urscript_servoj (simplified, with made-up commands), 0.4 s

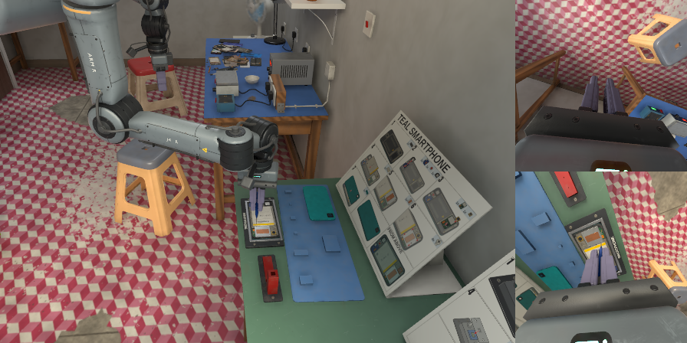R joints 0 -8 72 99 -67 -92 -34, 213 -506 95, 0 0 -100, -48 88 0, 7. L joints 74 18 -102 85 -72 -13 118, 455 70 191, -1 0 -100, 62 79 -1, 15. Torso joints 644. Base. Camera -405 -906 721, 68 44 -58, 56 -83 3
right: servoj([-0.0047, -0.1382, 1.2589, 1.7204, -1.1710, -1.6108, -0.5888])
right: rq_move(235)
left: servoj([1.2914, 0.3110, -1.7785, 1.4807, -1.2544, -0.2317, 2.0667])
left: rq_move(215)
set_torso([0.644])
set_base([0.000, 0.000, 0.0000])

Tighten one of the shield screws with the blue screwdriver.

right: servoj([-0.0012, -0.1170, 1.2641, 1.6932, -1.2636, -1.6054, -1.3066])
right: rq_move(255)
set_base([0.000, 0.000, -0.0002])
